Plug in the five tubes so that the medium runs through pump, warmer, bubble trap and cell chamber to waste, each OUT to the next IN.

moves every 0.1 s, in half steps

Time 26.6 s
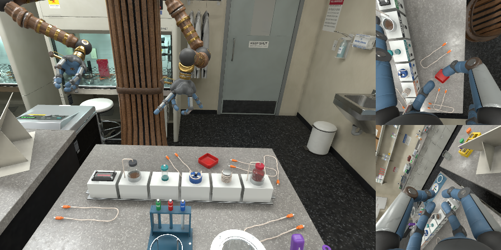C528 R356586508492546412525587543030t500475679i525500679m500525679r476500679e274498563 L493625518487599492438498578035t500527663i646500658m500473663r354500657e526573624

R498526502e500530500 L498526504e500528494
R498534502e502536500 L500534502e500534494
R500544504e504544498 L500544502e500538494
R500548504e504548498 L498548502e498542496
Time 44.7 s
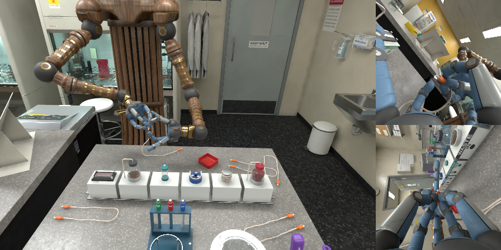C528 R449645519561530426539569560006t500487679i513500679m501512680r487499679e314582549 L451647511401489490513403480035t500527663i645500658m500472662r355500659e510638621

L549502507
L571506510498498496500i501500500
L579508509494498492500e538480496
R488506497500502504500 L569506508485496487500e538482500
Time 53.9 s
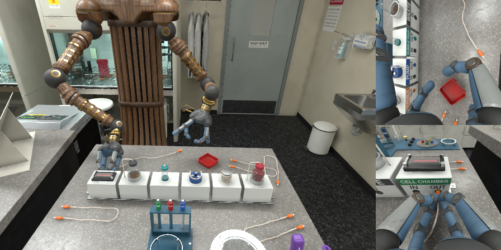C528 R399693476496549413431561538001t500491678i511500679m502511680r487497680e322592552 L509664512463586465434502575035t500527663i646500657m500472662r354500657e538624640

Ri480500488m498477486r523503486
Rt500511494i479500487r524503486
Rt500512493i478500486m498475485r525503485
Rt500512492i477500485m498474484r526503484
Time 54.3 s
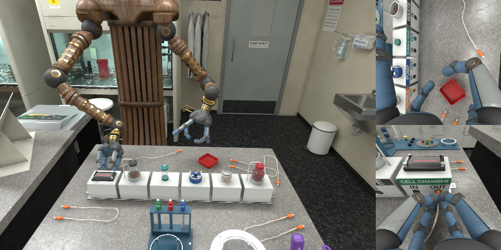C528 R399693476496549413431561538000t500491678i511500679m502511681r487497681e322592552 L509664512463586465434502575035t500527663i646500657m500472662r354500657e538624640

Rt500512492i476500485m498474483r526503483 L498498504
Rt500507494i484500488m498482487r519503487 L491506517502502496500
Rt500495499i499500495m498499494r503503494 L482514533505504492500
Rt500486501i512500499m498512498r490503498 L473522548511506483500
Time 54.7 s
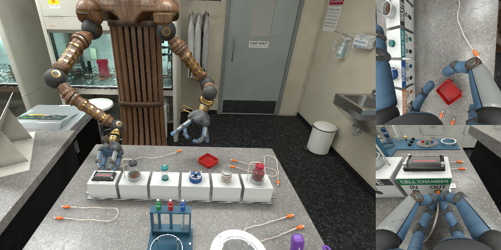C528 R399693476496549413431561538004t500489676i512500677m502512678r486497679e322592552 L507667517466588468435503576035t500527663i646500657m500472662r354500657e537625641

Rt500485503i513500501m498514500r488503500 L468528558517508477500e510494503
Rt500489503m498514501r487503501 L466532562518510475500e516488493
R498496502m499507501r493501501 L468534560520512473500
R499484512t500499500m500502500r498500500 L467538556522512473500
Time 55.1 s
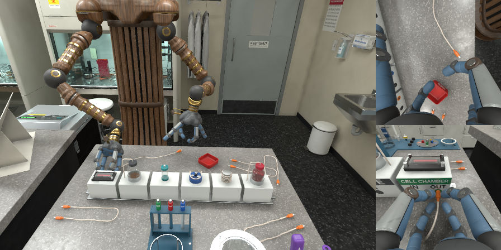C528 R399692476496550413431561538031t500476679i524500679m500526678r474500679e322592552 L501675530483597483442504581035t500527663i646500657m500472662r354500657e539623643

R500468526r501500500 L467542554524512472500
R498452538500502492500 L469552554523512477500
R499442548499506482500 L471564552521510479500
R499444548498510474500 L479566541513506487500
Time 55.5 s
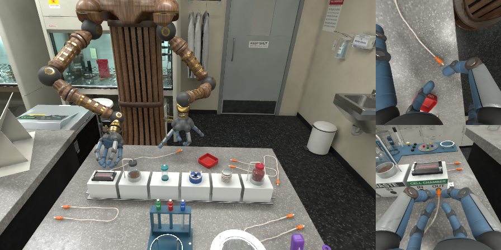C528 R400682485499550413438567540030t500475679i525500679m500525678r475500679e315589552 L495688542499600499449500586035t500527663i646500657m500472662r354500657e539623638

R499452544498514470500 L486560525
R500458538498514466500 L493548512e492506502
R500462536498514466500 L496536504
R500464532498514466500 L500520502
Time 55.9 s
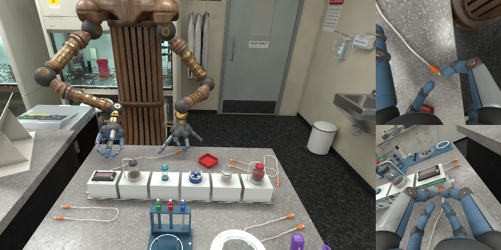C528 R400673494502550413461580545030t500475679i525500679m500525678r475500679e306591557 L494698544500600500449500586035t500527663i646500657m500472662r354500657e538624639

R500468532500514466500
R498466532500514466500
R500466534500514466500
R500466534500514466500
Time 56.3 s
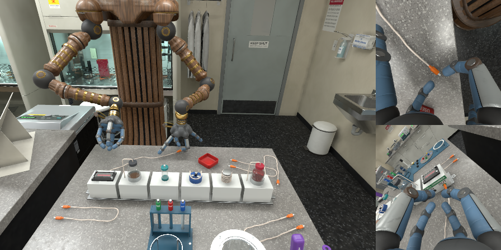C528 R400665501506549413488587549030t500475679i525500679m500525678r475500679e298597565 L494699544499600500449500586035t500527663i646500657m500472662r354500657e538625639

R500466534500512466500
R498464534500512466500 L498498500
R498464536502512468500
R500464534502512472500
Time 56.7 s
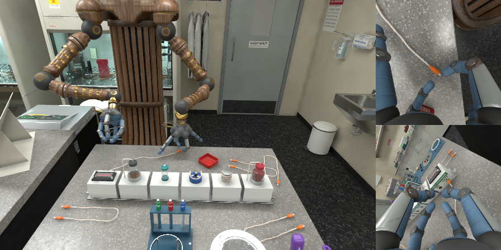C528 R401657508510549413515585550030t500475679i525500679m500525678r475500679e292602573 L494699544499600500449500586035t500527663i646500657m500472662r354500657e537625639

R500466532501510476500
R500472528501506482500
R499478524499504488500
R501486514500502494500 L498498502
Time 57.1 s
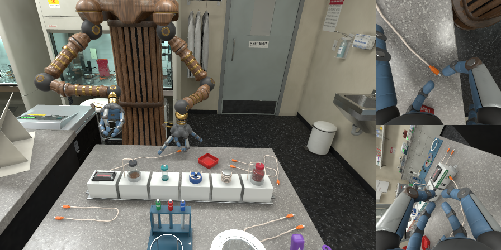C528 R401652514512548413527582550030t500475679i525500679m500525678r475500679e289606579 L494699544499600500449500586035t500527663i646500657m500472662r354500657e537625639

hold
hold
R498500502
Lt500497500m500502501
L500506502t500495500m500504501
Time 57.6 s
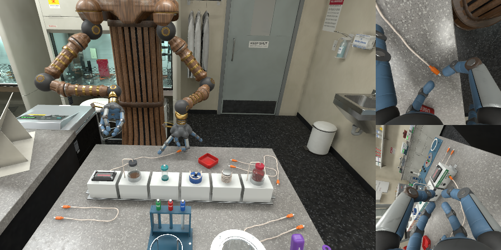C528 R401652514512548413527582550030t500475679i525500679m500525678r475500679e289606579 L494699544499600500449500586035t500527663i646500657m500472662r354500657e537625639

L500514500t500495500m500505500
L498518500500502498500t500495500m500506500
L498516500t500495500m500506500
L500512500t500495500m500505500
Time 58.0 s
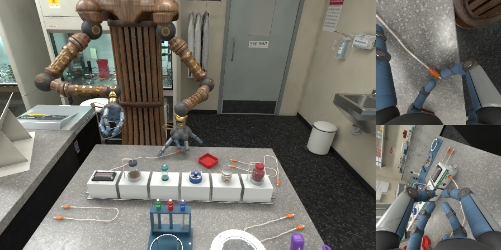C528 R401652514512548413527582550030t500475679i525500679m500525678r475500679e289606579 L494702543500600500450500587021t500520663i646500657m500479663r354500657e537625638

L500506502t500495500m500506500
Lt500495500m500506500
Lt500495500m500506500
Lt500495499m500506499
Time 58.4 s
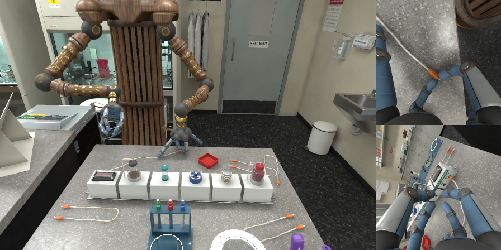C528 R401652514512548413527582550030t500475679i525500679m500525678r475500679e289606579 L494703543500600500450500587010t500514664i646500657m500485664r354500657e536625639

Lt500498498m500503497
Lt500496496i497500502m500508493r505500504
Lt500493493i493500506m500513489r507500506
Lt500491493i492500506m500514489r508500506
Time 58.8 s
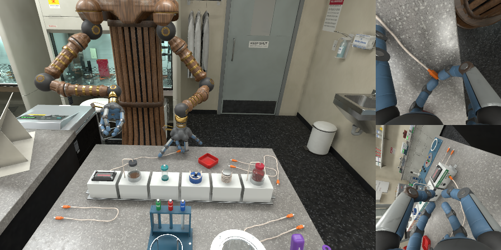C528 R401652514512548413527582550030t500475679i525500679m500525678r475500679e289606579 L494703543500600500450500587007t500513663i644500659m500486663r356500659e536625639

Li492500506m500513491r508500506
L498482502i492500506r508500506
L498460502t500495496i492500505m500509494r508500505
L498442500500506504500t500497498i492500505m500505497r508500505
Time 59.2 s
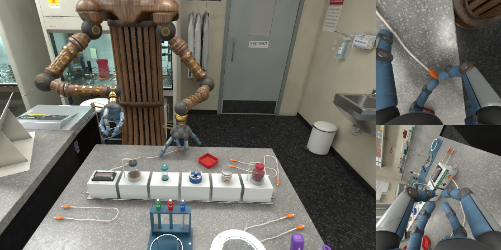C528 R401652514512548413527582550030t500475679i525500679m500525678r475500679e289606579 L494701543500600500450500587005t500512662i635500666m500487662r366500667e537625639

L494432498499512510500i492500505r508500505
L492434495497518518500t500496497i492500505m500506496r508500505
L490444493495524522500t500495496i492500505m500508494r509500505
L490454493496526524500t500494496i491500504m500509494r509500504
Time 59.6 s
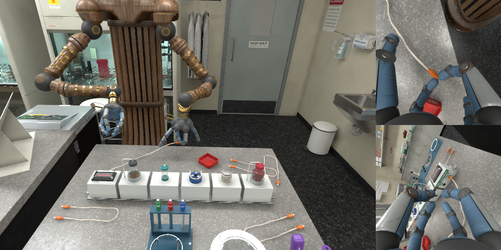C528 R401652514512548413527582550030t500475679i525500679m500525678r475500679e289606579 L492686542488599498462497593006t500512662i624500673m500487662r377500673e541621639

L487460491494526526500t500493495i493500503m500511492r508500504
L485464491492526525500t500492494i495500502m500512491
L483466491490524525500
L483470489490524525500t500492494i498500501m500513491
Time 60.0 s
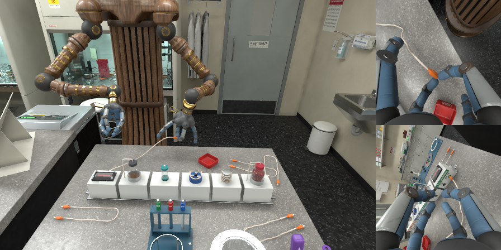C528 R401652514512548413527582550030t500475679i525500679m500525678r475500679e289606579 L489678539469595497482498598006t500512662i617500676m500487662r384500677e544619641

L483472489490524525500
L483474489488524525500e504496498
L483476489486522525500
L483478487483522523500
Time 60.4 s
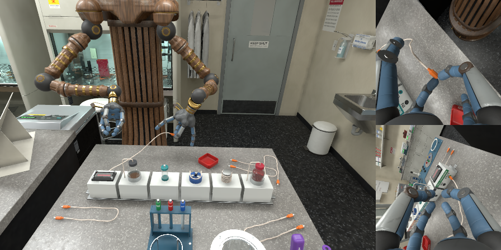C528 R401652514512548413527582550030t500475679i525500679m500525678r475500679e289606579 L485673537454589496499504600005t500512662i616500677m500487663r385500677e544619641

L479480487483522523500
L479480487481520523500
L479480487481520523500
L479482489479520523500
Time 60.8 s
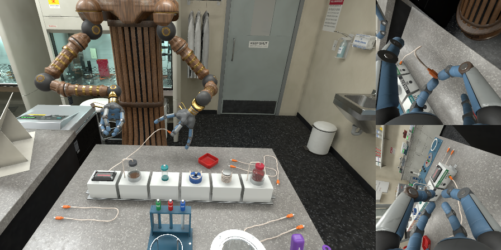C528 R401652514512548413527582550030t500475679i525500679m500525678r475500679e289606579 L480667533436577494515520597005t500512662i616500677m500487663r385500677e542621641

L481484487479518523500
L481486487479518523500
L477486487477518523500
L477486485477516523500
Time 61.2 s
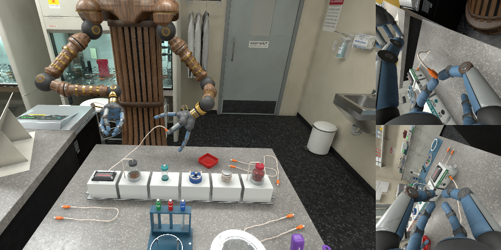C528 R401652514512548413527582550030t500475679i525500679m500525678r475500679e289606579 L476664530424565493523537590005t500512662i616500677m500487663r385500677e537625639

L477486485475514522500
L479486487475512522500
L477486487475512524500
L477486485473512524500e477514481
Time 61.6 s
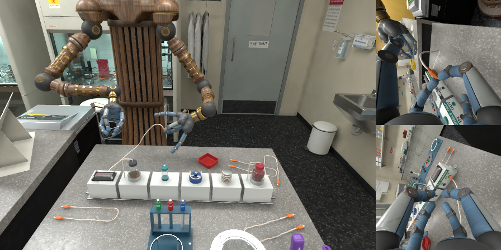C528 R401652514512548413527582550030t500475679i525500679m500525678r475500679e289606579 L471660526412547491524559577005t500512662i616500677m500487663r385500677e531629637

R500498502 L475486486473510522500
R512496505500498496500 L475484486473508522500
R531492510498494492500 L475484486473508522500
R547486515495488486500 L475486486473508522500
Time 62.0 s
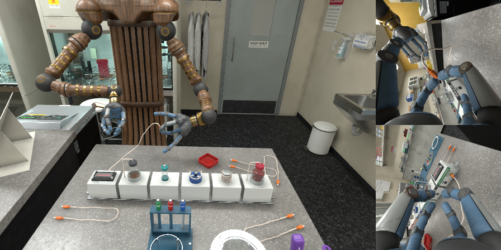C528 R405651514515547413529582550030t500475679i525500679m500525678r475500679e291607578 L465657522405529490518577561005t500512662i616500677m500487663r385500677e525632633

R559484518495482480500 L473486484471506522500
R563484518497478476500 L471484482471504522500
R561484518496476474500 L471482482473502522500
R559484518496474474500 L469482482473500522500
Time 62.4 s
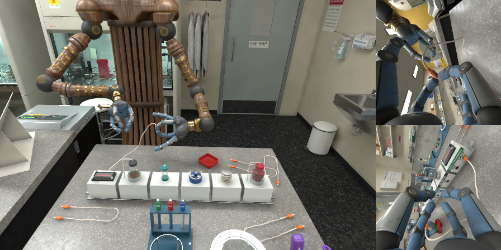C528 R419648518535541416535578552030t500475679i525500679m500525678r475500679e291607579 L459653518401510490505591542005t500512662i616500677m500487663r385500677e518636628

R559484518496474474500 L467480482473500522500e478506473
R561484518497476476500 L469480482477500519500
R559486516499478478500e504510506 L473484482481498515500
R553486515499482482500e510512503 L477486485485498511500
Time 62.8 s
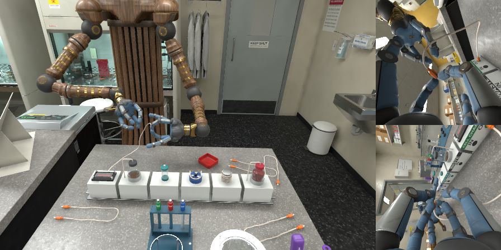C528 R434644522555532423538572557030t500475679i525500679m500525678r475500679e292609580 L453649513401494490492597525005t500512662i616500677m500487663r385500677e514637623

R547488513499486488500e516510499 L481488491489498509500
R540496502500492494500e524510493 L490492497
R535504490e529510488 L494496500
R531508484e531508486
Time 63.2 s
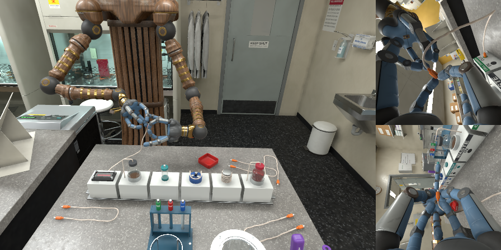C528 R443643522562528426539570560030t500475679i525500679m500525678r475500679e297611578 L450647511401490490488597520005t500512662i616500677m500487663r385500677e512637622

R527508484
R519508489
R514504493
R506500498m500499501
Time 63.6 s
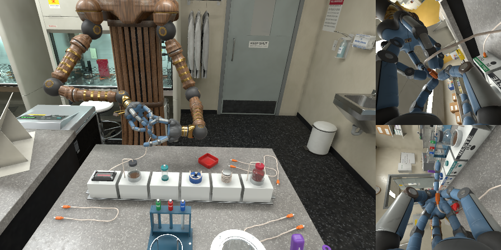C528 R449645518562528426539570559030t500475679i525500679m500525678r475500679e302613576 L450647511401490490488597520005t500512662i616500677m500487663r385500677e512637622

hold
Rm499499501
hold
Rt500502500i497500500m500497500r502500500
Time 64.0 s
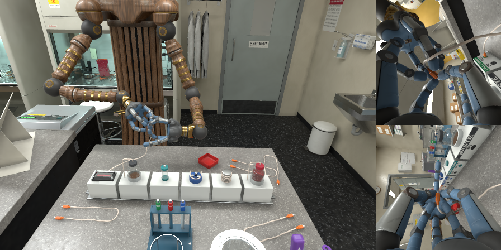C528 R449645518562528427539570560029t500475679i525500679m500524680r475500679e302613576 L450647511401490490488597520005t500512662i616500677m500487663r385500677e512637622

R500498504t500505500i495500500m500494499r505500500
R500496506t500505500i495500500m500493499
Rt500505500i494500500m500494500r505500500
R498496504t500505500i494500500m500495500r505500500
